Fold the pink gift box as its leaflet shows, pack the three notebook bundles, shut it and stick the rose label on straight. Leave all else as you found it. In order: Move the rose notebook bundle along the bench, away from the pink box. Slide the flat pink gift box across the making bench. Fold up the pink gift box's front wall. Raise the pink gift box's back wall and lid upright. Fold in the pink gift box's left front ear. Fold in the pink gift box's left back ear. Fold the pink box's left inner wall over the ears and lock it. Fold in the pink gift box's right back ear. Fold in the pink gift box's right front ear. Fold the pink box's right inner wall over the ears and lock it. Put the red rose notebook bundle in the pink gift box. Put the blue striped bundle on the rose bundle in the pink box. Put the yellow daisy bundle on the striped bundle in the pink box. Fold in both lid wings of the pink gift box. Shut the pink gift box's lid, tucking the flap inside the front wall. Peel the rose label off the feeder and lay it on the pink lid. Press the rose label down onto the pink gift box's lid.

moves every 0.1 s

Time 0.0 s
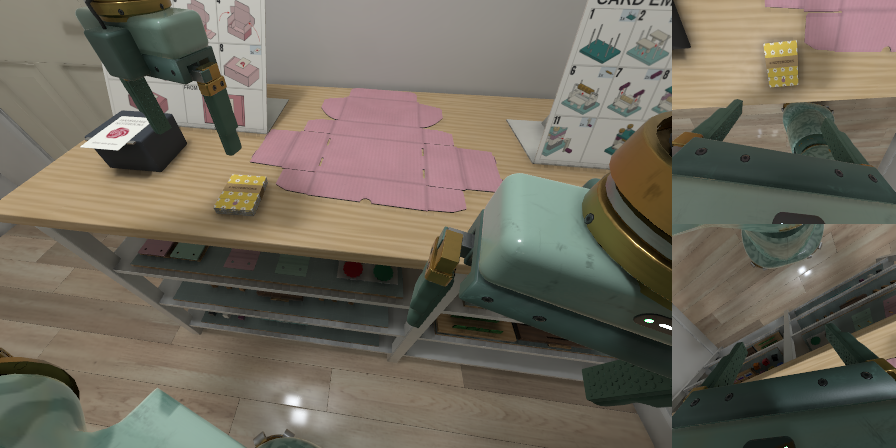C551 R531551263500600499409501541110e600516258 L455546325500600499591499459110e391494290 E524550

L500499499
E490498
R500499499 E465493
E432486
E400479
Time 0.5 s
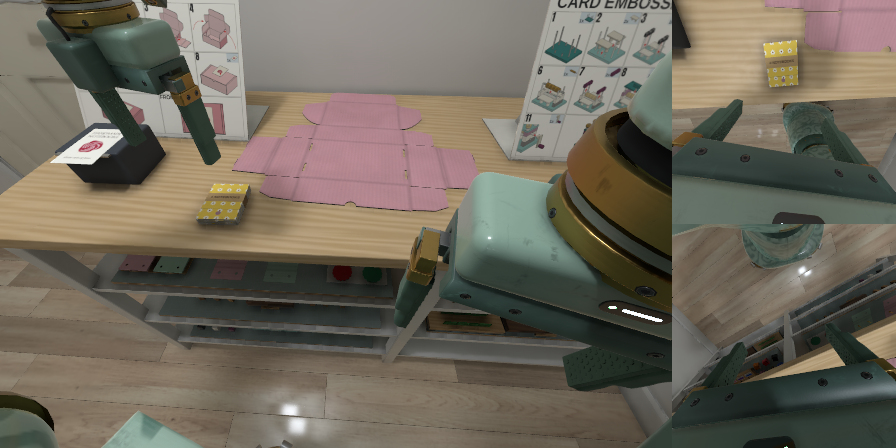C550 R528552266500600499405501531110e596516269 L445547319501600499595499469110e386495278 E518549

E382476
E382476
E402480
E436487
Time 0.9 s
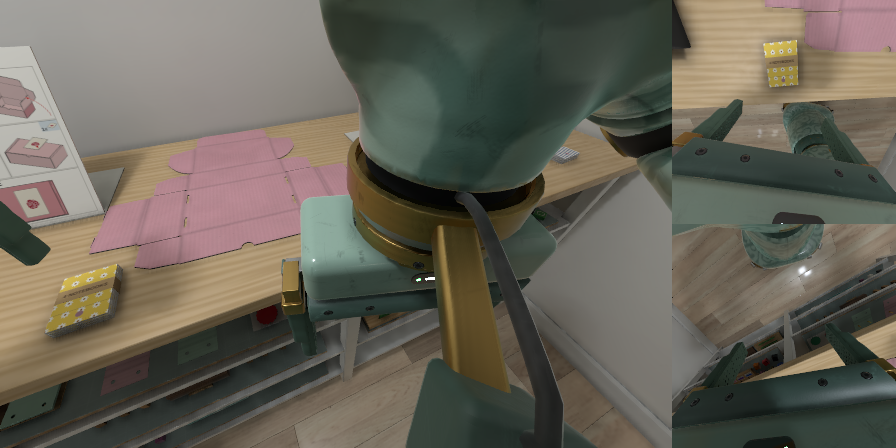C545 R511553273501600499401501489110e572518304 L414548287501600500599499511110e377496225 E494544

hold
hold
hold
hold
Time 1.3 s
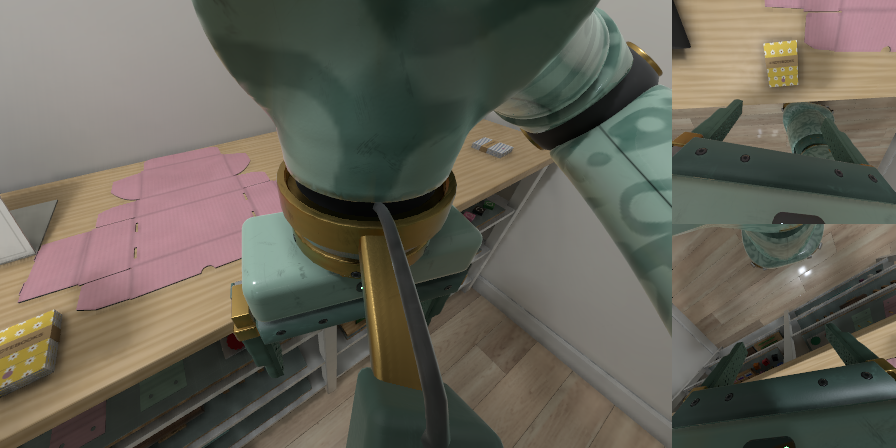C543 R504554274501600499404501473110e559519314 L406549272501600500596499527110e379497204 E484542

hold
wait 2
B502498508
B505496524
B508493543
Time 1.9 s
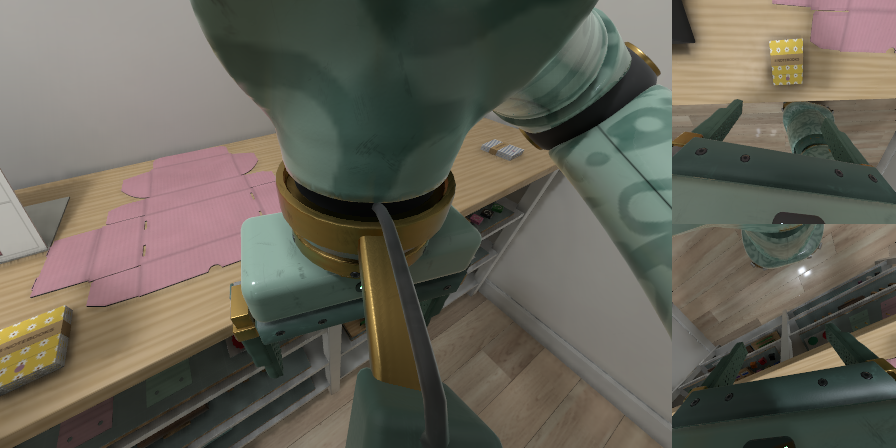C543 R504554274501600499404500473110e561519313 L406549272501600500596499528110e379497206 E484542

B511491556
B512489564
B513488566
B512489561
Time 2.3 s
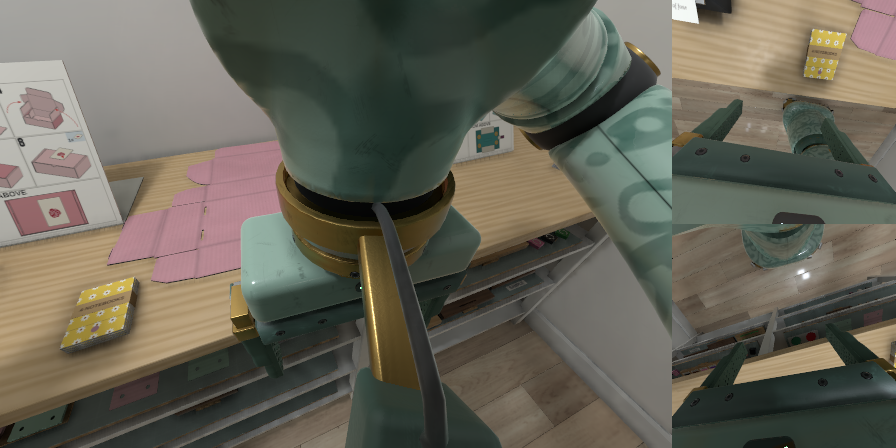C543 R504554274501600499404501473110e562519313 L406549272501600500596499528110e379497206 E484542

B510491550
B507494535
B503498517
hold
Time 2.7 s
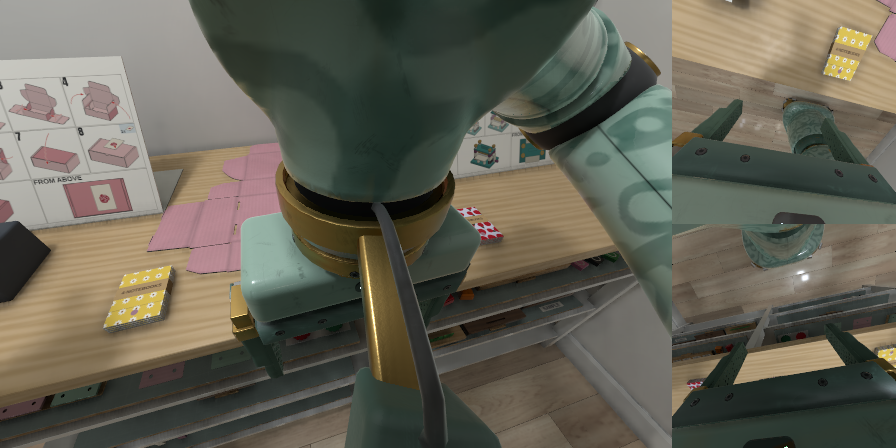C543 R504554274501600499404501473110e559519314 L406549272501600500596499528110e379497204 E484542

hold
hold
L500500500
hold
hold
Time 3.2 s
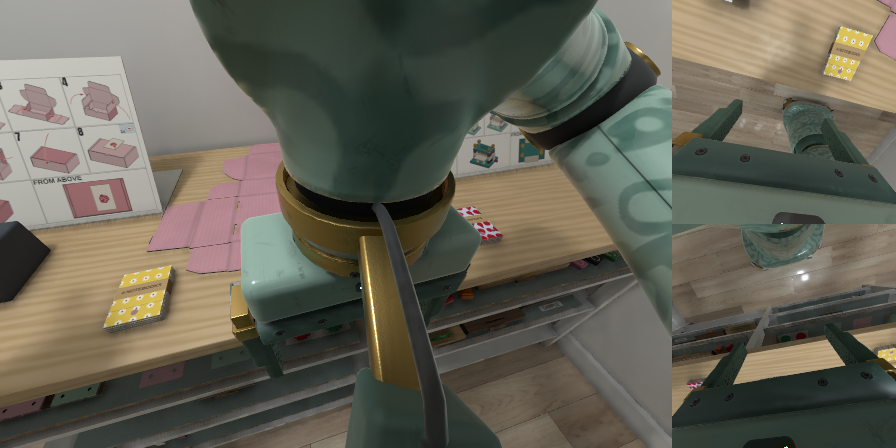C543 R504554274501600499404501473110e559519314 L405549272501600500596499528110e379497204 E484542

hold
R500497499e503493498 L501497499e505491497
R501491498e510476492 L501490498e518469492
R501482497501500500500e515461485 L502481497e528451489
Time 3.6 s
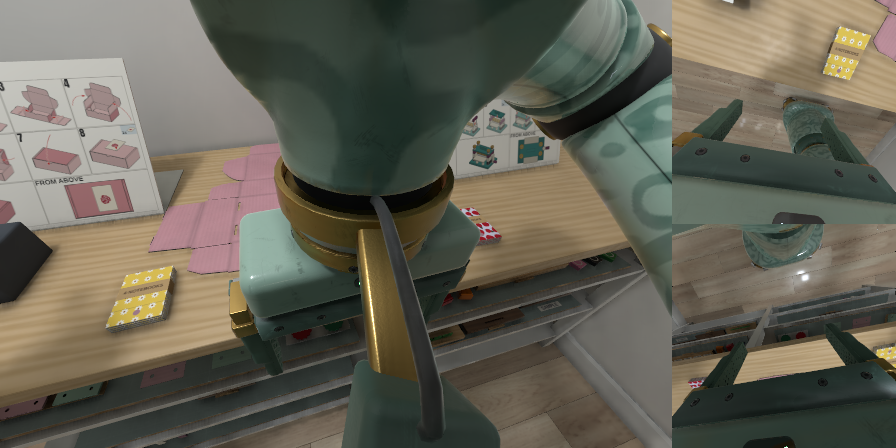C543 R504554274501600499404501473110e561516314 L405548272501600500596499528110e382494204 E484542

R502475497e515456482 L502474497e530447490
R500473498e513460483 L501473498e527452494
R499476500e511466485 L500477500e521460498
R499481501e509471487 L500482502e514468501
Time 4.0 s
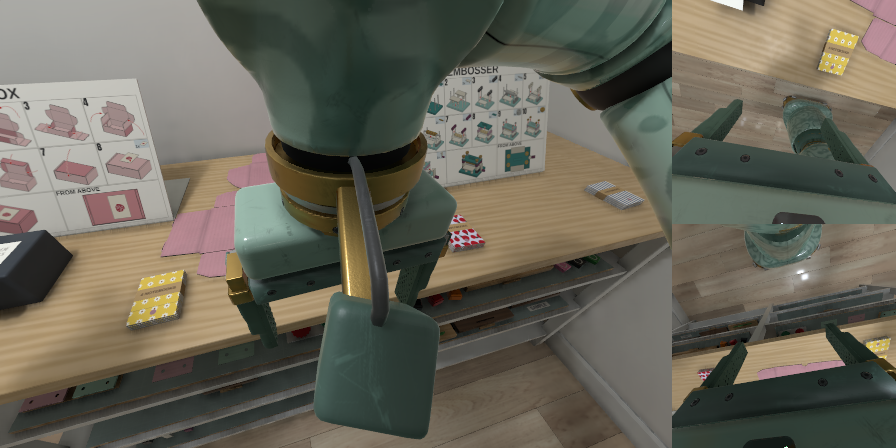C543 R502553279501600500404501473110e565508312 L404547277500600500596499528110e392482206 E484542

R500489502e508479491 L500490502e506478504
R500497501499500500500e504491496 L500498501500500500500
Re502498499
hold
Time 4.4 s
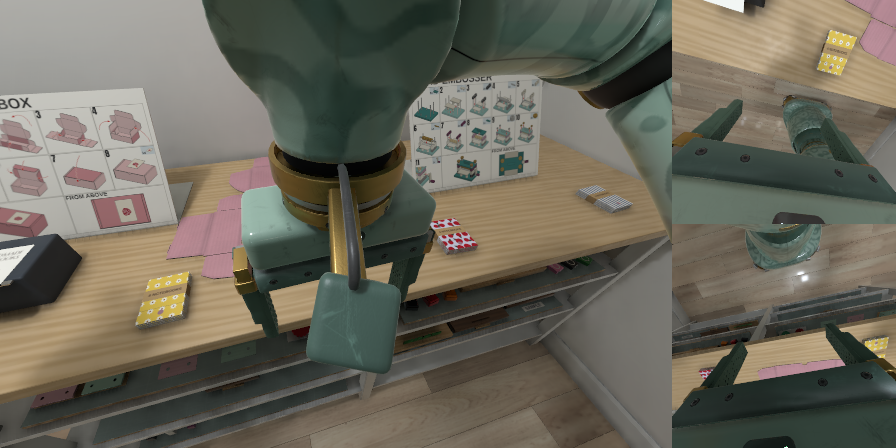C543 R501555282501600499404500473110e566507312 L403550280500600500596500528110e393481209 E484542

L500498500500500500500
hold
R507503508501506497500
R519510523503517492500
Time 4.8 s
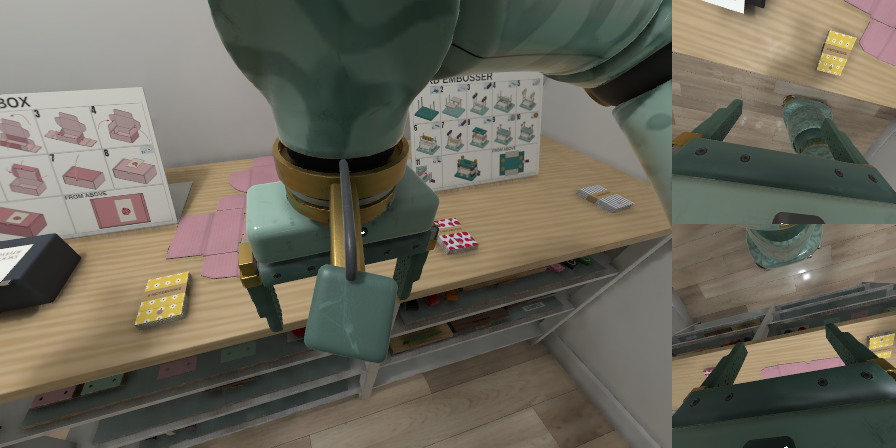C543 R502555283502600499403502475110e567507312 L403550280501600500596500528110e393481209 E484542

R530516536504526488500
R535519541505531487500
R537520543506533489500
R539520543507534492500
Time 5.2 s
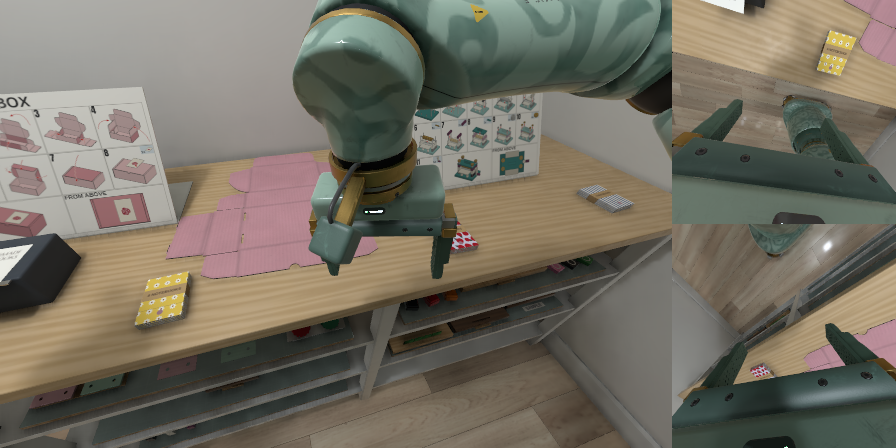C543 R518564301520598501405520523110e576508311 L403550280501600500596499528110e393481209 E484542

R540519543507534495500
R541518543507533498500
R541518542507532501500
R541518542506530503500
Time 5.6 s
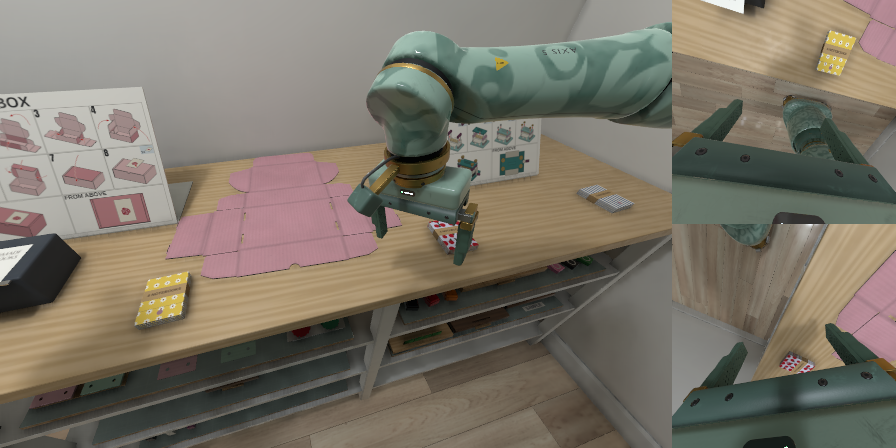C543 R535572318522597499426518565110e592514308 L403550280501600500596499528110e393481209 E484542

R541517543506529505500
R541516543505528506500
R542517543505527507500
R542518544505525508500
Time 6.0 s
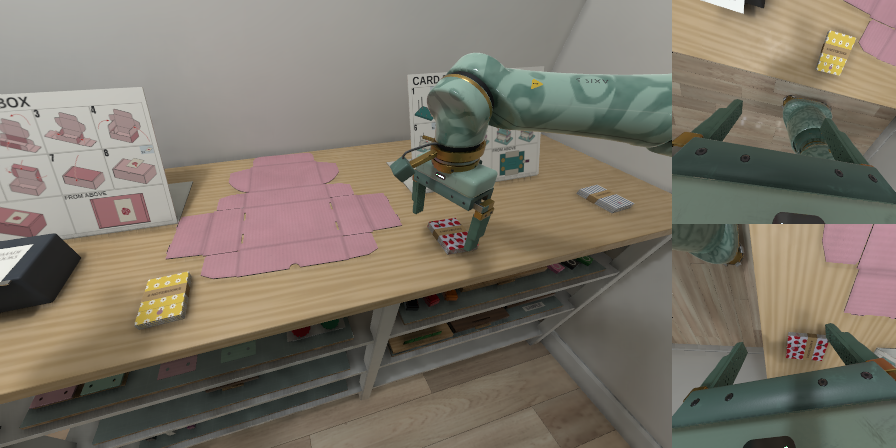C543 R552580336513599498456508590110e606523302 L403550280501600500596499528110e393481209 E484542

R539521542505522508500
R535526538504520507500
R526523528503514505500
R513512514502507502500
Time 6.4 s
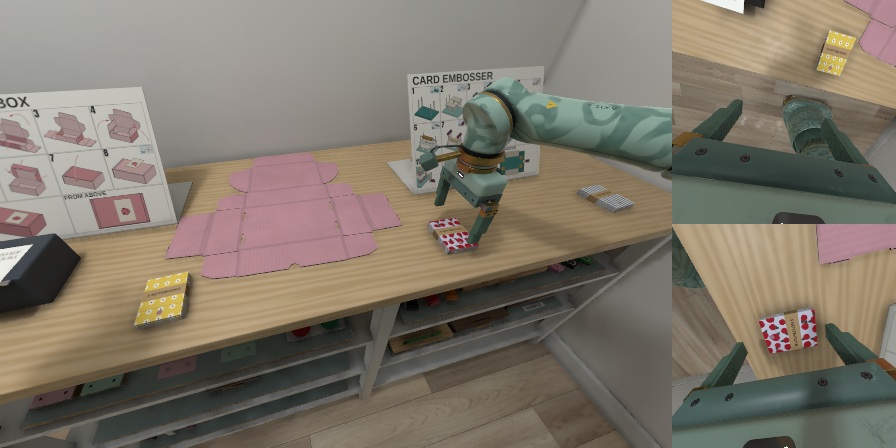C543 R565589349504600500479501598110e613531298 L403549280501600500596500528110e392481209 E484542

hold
hold
hold
hold
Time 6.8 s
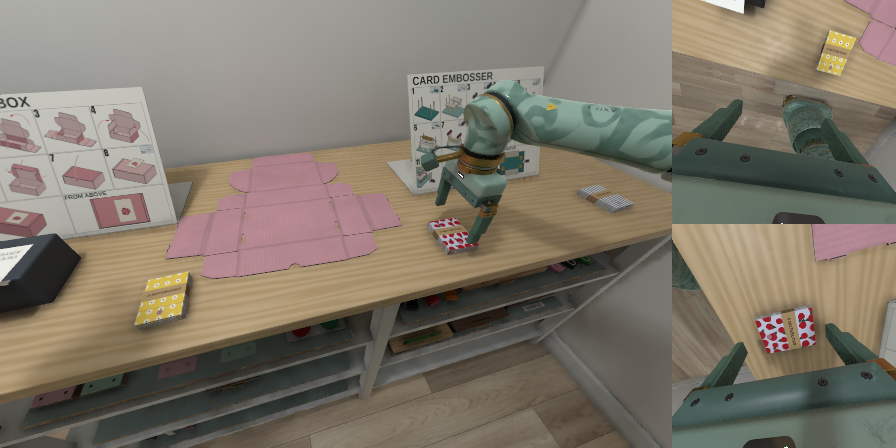C543 R565589349504600501479500598110e613531298 L403549280501600500596500528110e393481209 E484542

R505508502
R510517504
R509526503
R504528501
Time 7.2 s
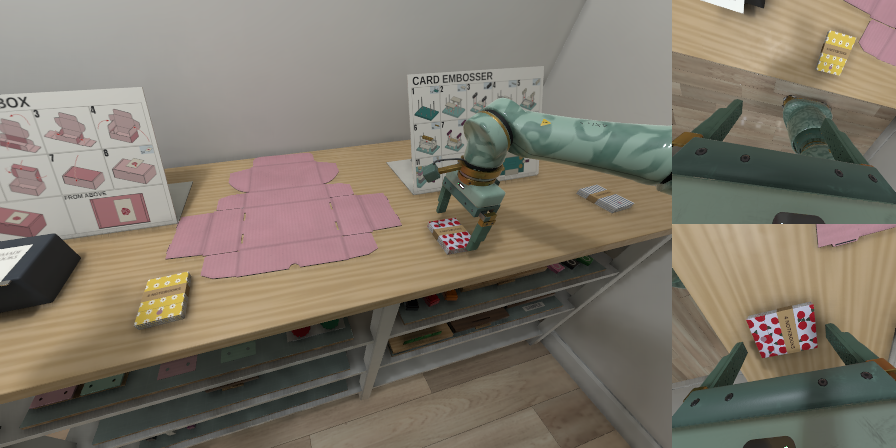C543 R568597350504600500479501598110e614534297 L403549280500600500596500528110e393481209 E484542

R500521500
R499510500
hold
R500500499
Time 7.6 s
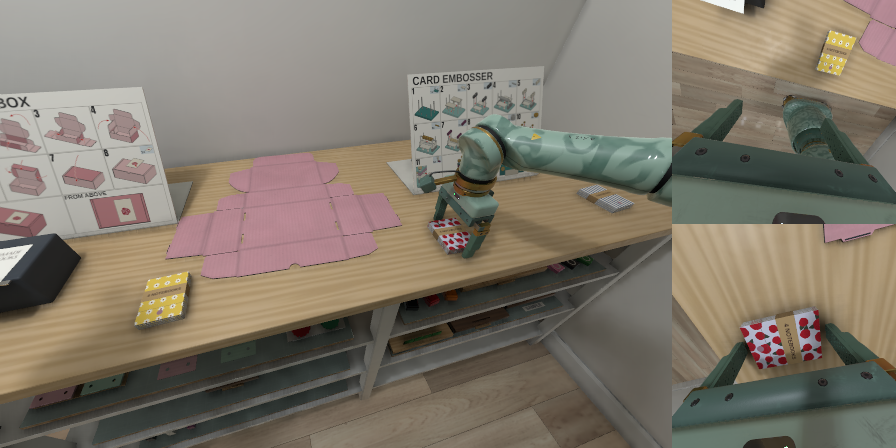C543 R568602350504600501479500598110e614536298 L403549280500600500596500528110e393481209 E484542

R500499499500500501468
hold
hold
hold
R500497500
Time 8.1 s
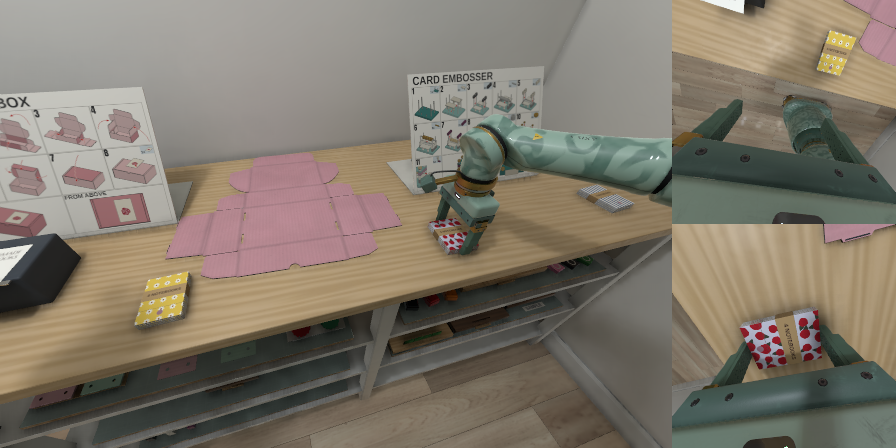C543 R568602350504600501479500598091e614536298 L403549280500600500596500528110e393481209 E484542

R501485500
R504474500
R520478504
R538491510
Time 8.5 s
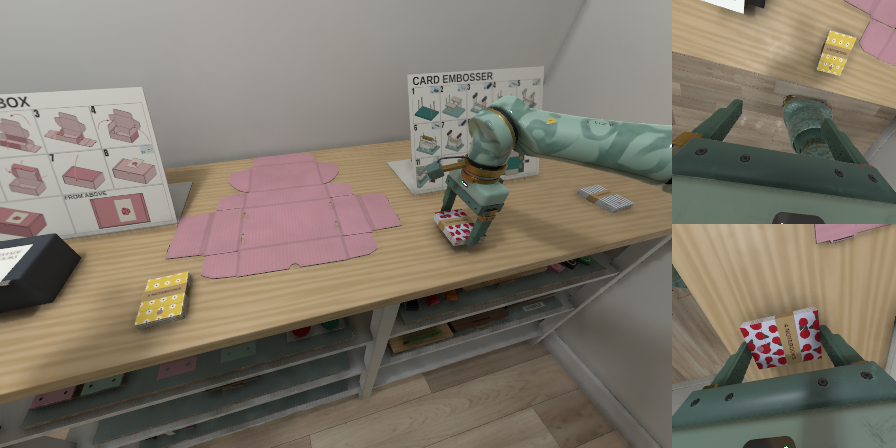C543 R571594351503600501479500598091e616534296 L403550280501600500596500528110e393481209 E484542

R549499513
R550500513
R548500513501500499500
R545503512
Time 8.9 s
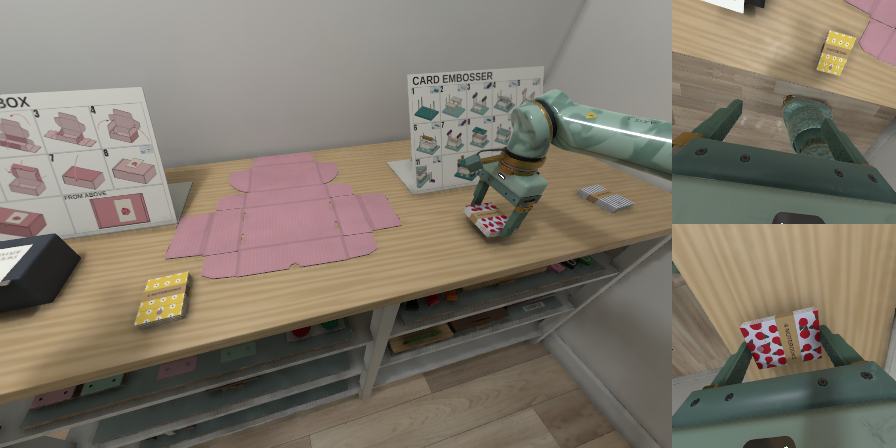C543 R589594356503600500479500598091e620535291 L403549280501600500596500528110e393481209 E484542

R530512508
R515521504
R504518501
R501510500500500500519
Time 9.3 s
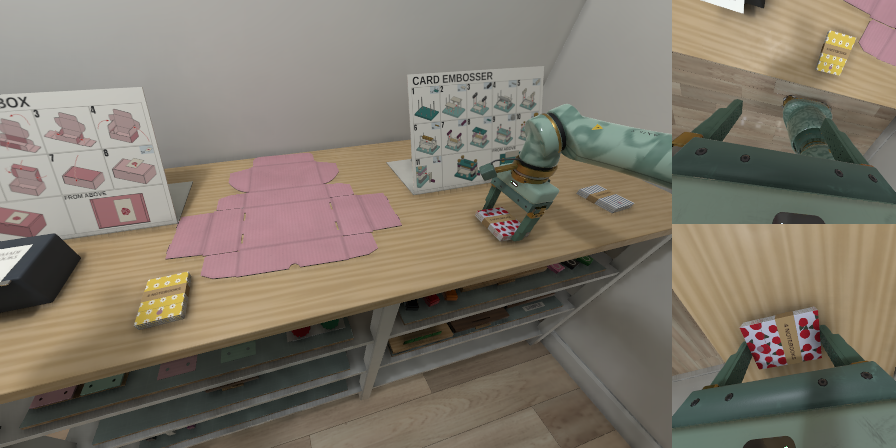C543 R600601359504600501479500598091e621537291 L403549280501600500596500528110e393481209 E484542

hold
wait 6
R500499499
hold
hold
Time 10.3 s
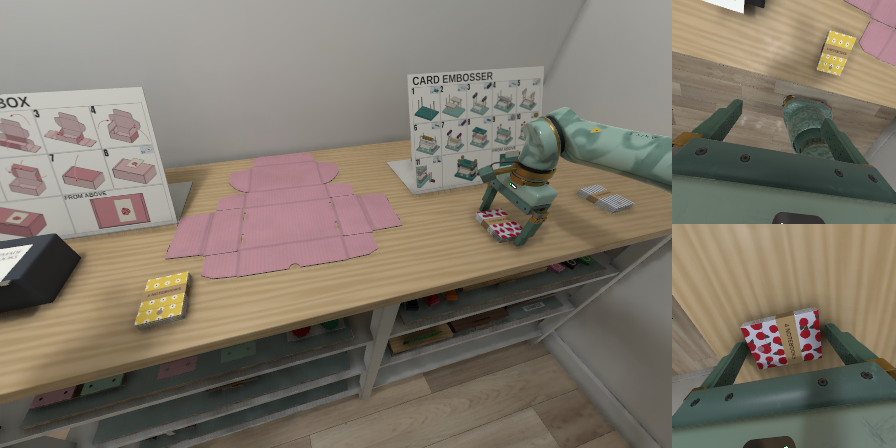C543 R600602358504600501479500598110e621537291 L403549280500600500596500528110e393481209 E484542

hold
R500479499 L491505497512500495500e471529473
R497461500502500501500 L482510494524500491500e451559448
R477465506509501508500 L478513494528500491500e452575444
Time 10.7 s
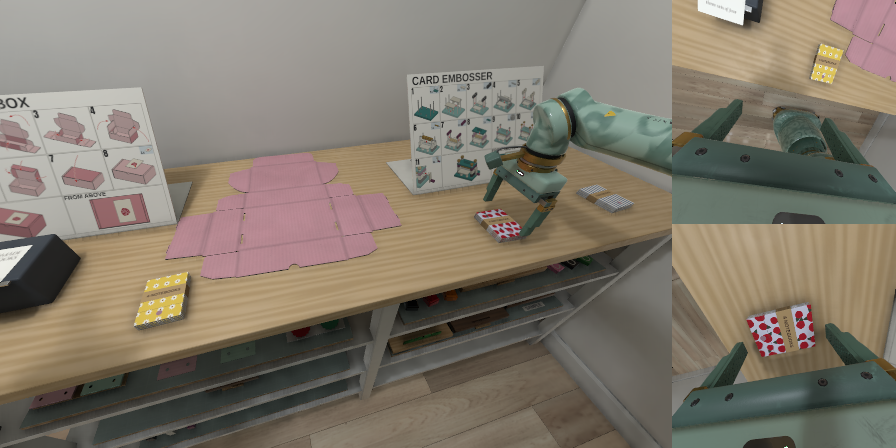C543 R599594359503600502479499598110e621535290 L399552279507599516596489527110e382493198 E484542

R459484514516501516500 L482512497526501493489e465580455
R451501521517501518500 L489511504522502495500e479568466
R449505522515502516460 L493510506519503496481e494541472
R446505522511501513460 L492510505517503498500e505515473
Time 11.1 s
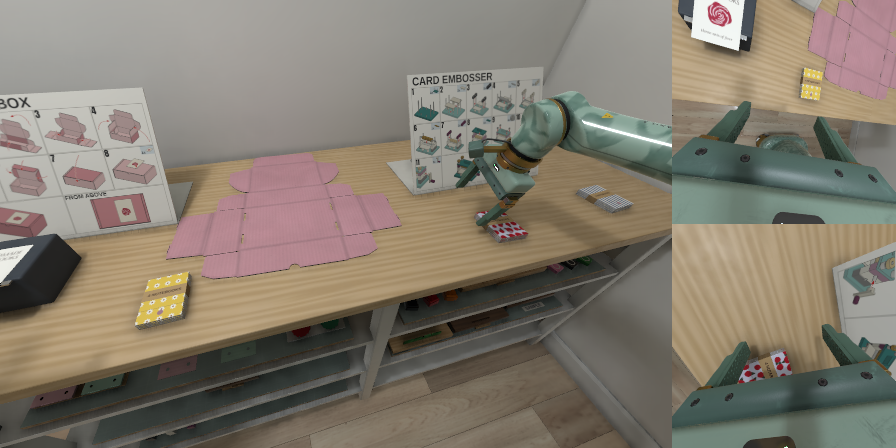C543 R579592368481595525485472595086e622537289 L394558280517585549595472516089e373520183 E484542

R446505524509501511460 L493510505517503499491
R444505526506501508472 L494512513520506500500
R444504528504502505462e468500531 L495515522523509501492
R444503529502502501500 L499519535524513505500
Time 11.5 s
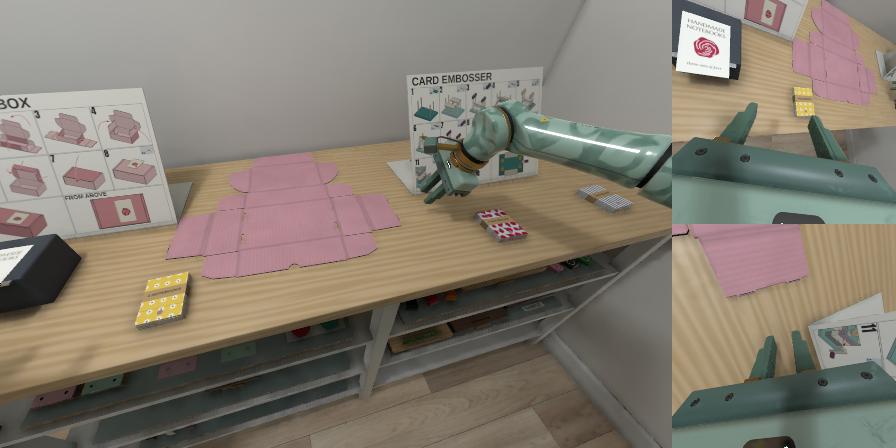C543 R559594378473591532489464593023e612539300 L392562285521570568595470501072e374524176 E484542

R446502529502502498484 L504521547524517509485
R446503530501503496500 L510520555521519513500
R447504531500503495495 L513519558518518517481
R449507530501503494500 L516517559513517519500
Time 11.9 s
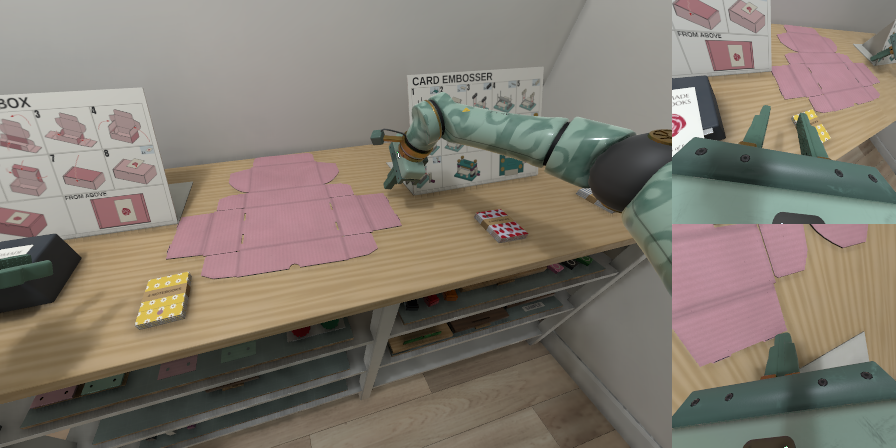C543 R537595390479592533490464593000e590538313 L395571307530553580595492469038e368539191 E484542

R453512527502503494500 L517516559510517521485
R468511518502503496500 L518515559507516523500e503539568
L518516559504515524487e510531570
L520515558501515526500e516521571
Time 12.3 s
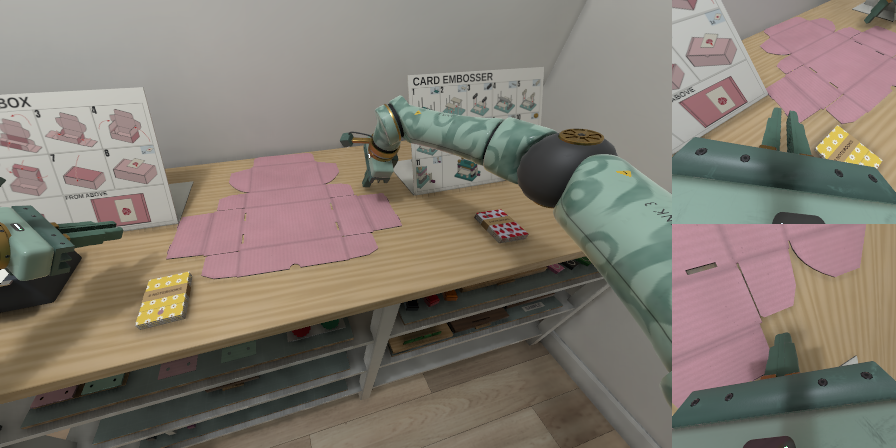C543 R525598399486592536491463592000e571539319 L404579335533556576579529445010e368555219 E484542

L521516558499515528490
L520517559497514530500
R499500500 L519519558495513533500
L520519555492511535500
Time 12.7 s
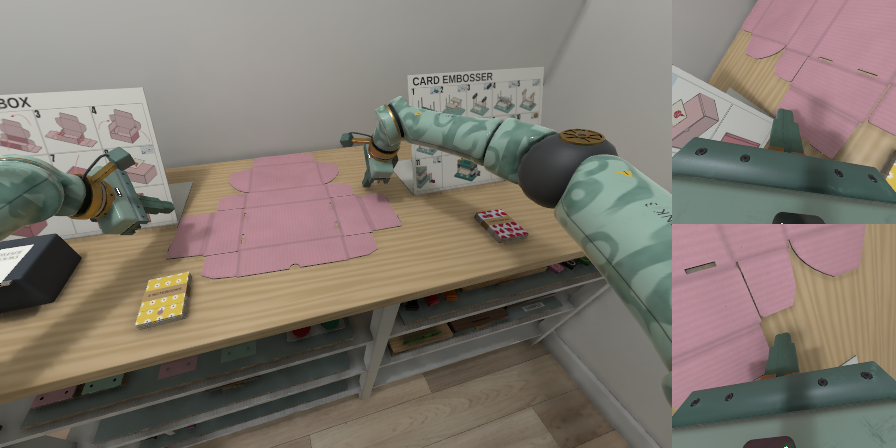C543 R524598399486592536491463592000e571539318 L412586359520572567546554429000e380558249 E484542

L519521553490510535500
L517525547489508534500
L514528538488506532500
L509520522492503522500
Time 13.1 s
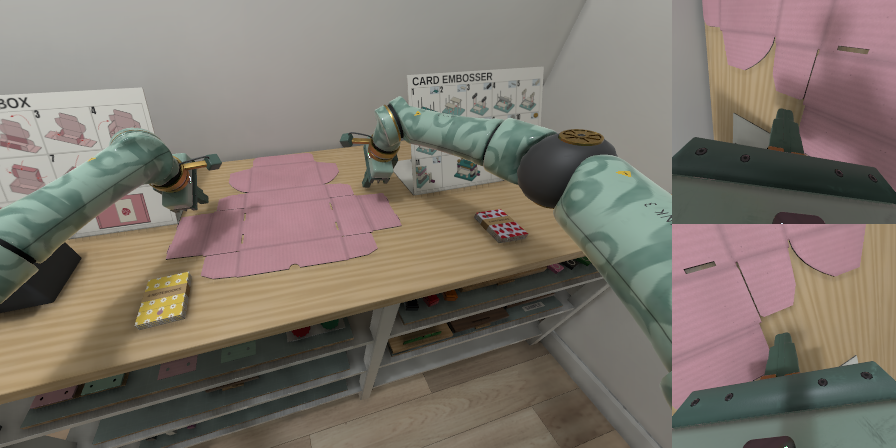C543 R524598398486592536491463592000e571540318 L419596377491584554510555417000e405553274 E484542

hold
L499503499499499502500
L499501498
hold
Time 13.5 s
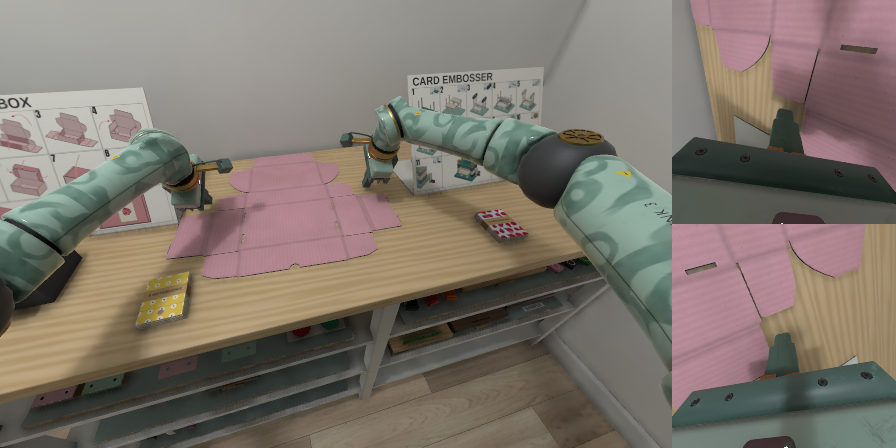C543 R524598399486592536491463592000e571540318 L419597378487584553508554416000e411552278 E484542

hold
hold
hold
L500499498
hold
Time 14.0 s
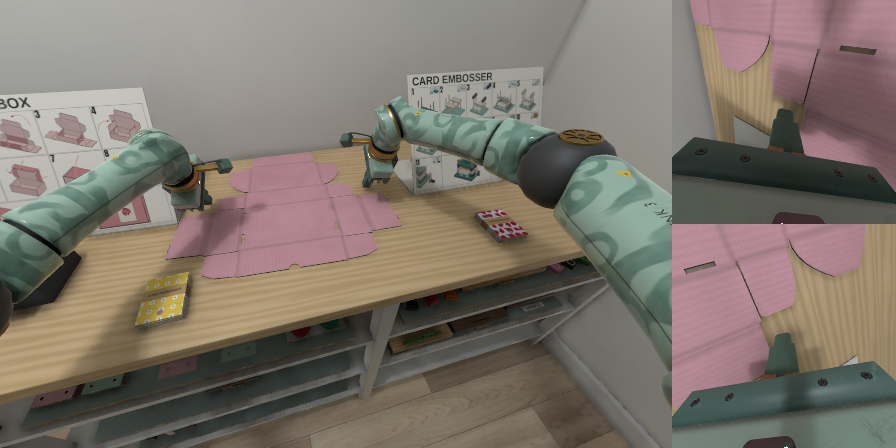C543 R524598399486592536491463592000e571540318 L419597377487584553508554416000e411552278 E484542

hold
hold
R500501500 L500501501
R498505503 L499506504
R497508505 L498511505
